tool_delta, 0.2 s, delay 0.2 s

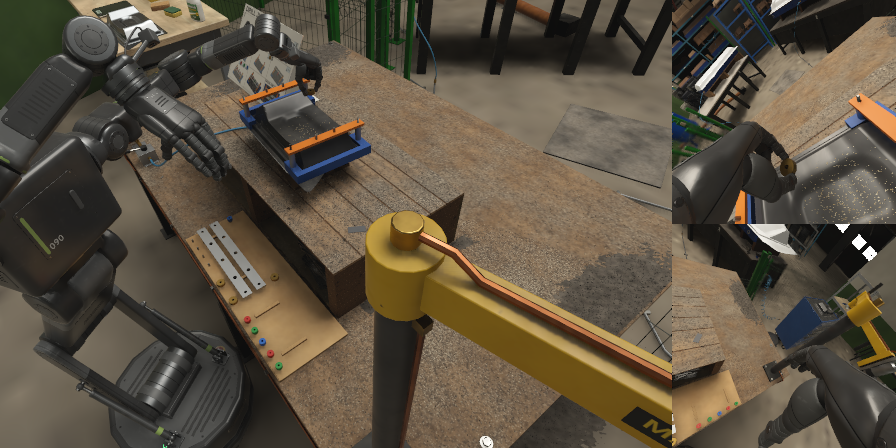R -271 452 595, -1 100 0, 94 0 -33, 96, tips 15 -12 123, 21 106 124, 4 106 125, -13 107 122, -28 104 102. L -114 660 1193, 0 100 -1, -82 0 -57, 11, tips 15 -29 124, 16 -65 125, 6 -45 62, -10 -43 56, -22 -42 51. Base. Camera 1090, -4 73 69, 100 5 0

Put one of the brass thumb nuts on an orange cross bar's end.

R500500500 L408451496500499465489t501488497i501511497m500500500r500500500l501501500 B500500500
